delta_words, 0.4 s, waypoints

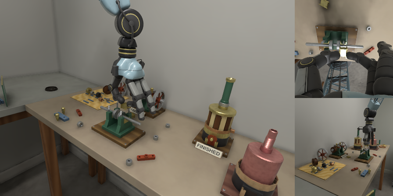R -58 255 575, 1 100 1, 82 0 -57, 15, tips 0 -22 158, 30 101 174, 0 16 161, -30 95 176. Base. Camera 1253, 3 36 93, 100 -9 0

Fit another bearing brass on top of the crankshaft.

R left 1 down 5 tipright 1 close 15t500506497i500500500m500491495r500500500 B500500500
